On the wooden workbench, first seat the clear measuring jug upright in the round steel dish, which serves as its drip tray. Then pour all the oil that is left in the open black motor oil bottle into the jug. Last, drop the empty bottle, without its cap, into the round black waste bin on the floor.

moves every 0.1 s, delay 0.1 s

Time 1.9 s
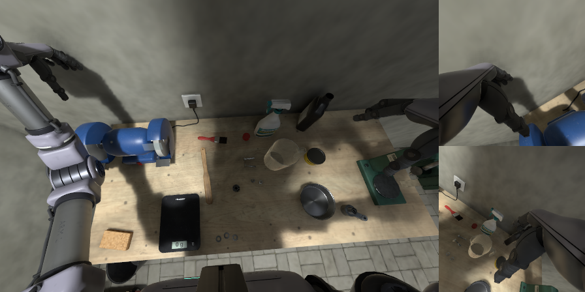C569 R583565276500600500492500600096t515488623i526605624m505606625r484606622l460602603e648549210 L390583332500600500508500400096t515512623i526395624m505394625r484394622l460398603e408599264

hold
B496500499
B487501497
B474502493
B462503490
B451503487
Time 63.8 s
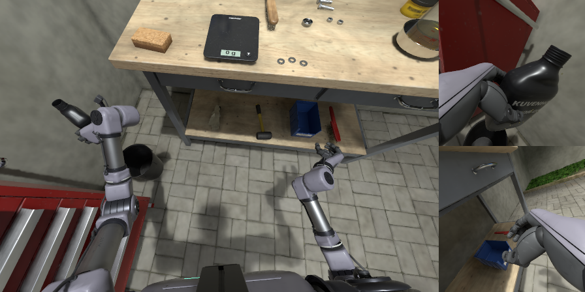C569 R621651308505552585600500494030t515524624i522569625m505569625r487570622l467571610e603638189 L371633318430555545557504582050t514487625i523423626m505422625r486422622l467428610e422633240

L492567489501497501500
L492567489502497501500
L493566489503497501500
L494566489504497501500
L497562491504498501500
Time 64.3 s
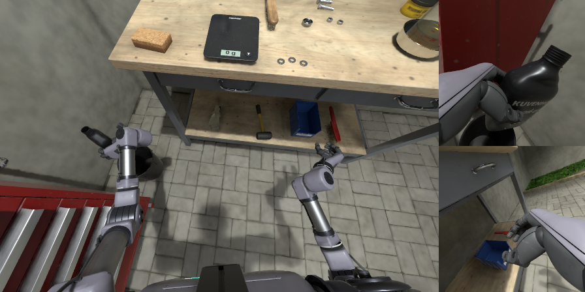C569 R621651308505552585600500494030t515524624i522569625m505569625r487570622l467571610e603638189 L366669312426551543552503585050t514487625i523423626m505422625r486422622l467428610e424638233

L499555493503499500500
L500549497
L500542500501500500500
L500529500t504470494l500501500
L501519500500500499500t503477496i499512498m500507499r500503500
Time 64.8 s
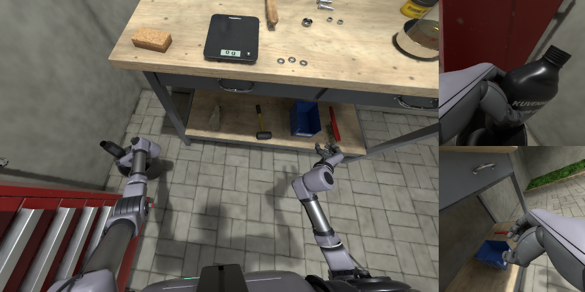C569 R621651308505552585600500494030t515524624i522569625m505569625r487570622l467571610e603638189 L365696309424548544551500586050t514487625i523423626m505422625r486422622l467428610e429636239

Lt501492500i500504500m500502500r500501500
L500503499t499500500i500499500m500499500r500499500l500499500
Lt499501500l500498500
Li500499500m500499500r500499500
Lt500500499m500499500r500499500l500498500
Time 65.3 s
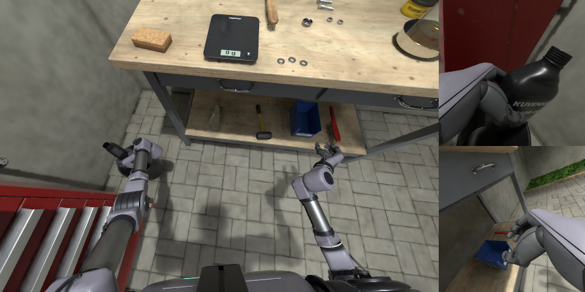C569 R621651308505552585600500494030t515524624i522569625m505569625r487570622l467571610e603638189 L366699309425549544551500586055t514490625i523421626m505421626r486421622l467428610e429634243

Lt500502500i500497500m500497500r500497500l499496500
Lt501505500i501493500m500494500r499493500l498492500
Lt501507500i501490500m500491500r499491500l497486500
Lt501508500i501489500m500490500r499489500l497485498
Lt501509500i501490500m500489500r499489500l497487497
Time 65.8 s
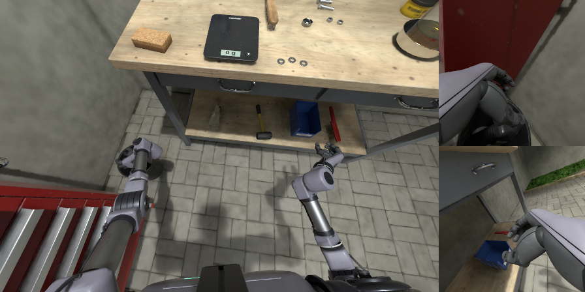C569 R621651308505552585600500494030t515524624i522569625m505569625r487570622l467571610e603638189 L366699309425549544550500586068t515496624i524412626m505413626r486413622l464415610e429634243

Li501493500m500492500
Ll499494498
hold
hold
hold
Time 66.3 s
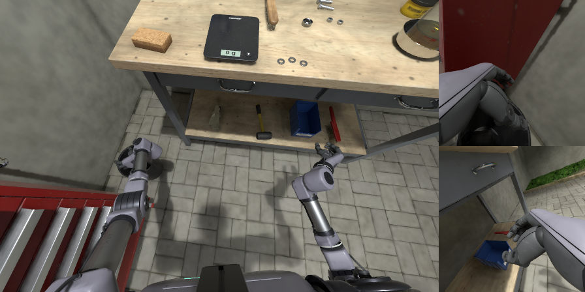C569 R621651308505552585600500494030t515524624i522569625m505569625r487570622l467571610e603638189 L366699309425549544550500586085t515504624i525404626m505404626r485404622l462405607e429634243

hold
hold
hold
hold
hold
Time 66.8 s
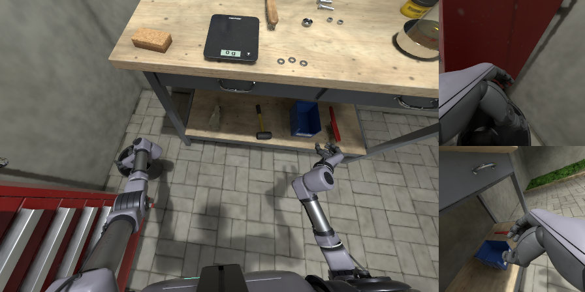C569 R621651308505552585600500494030t515524624i522569625m505569625r487570622l467571610e603638189 L366699309425549544550500586085t515504624i525404626m505404626r485404622l462405607e429634243

L503494499
L507485496
L514473491
L519464487
L522458486
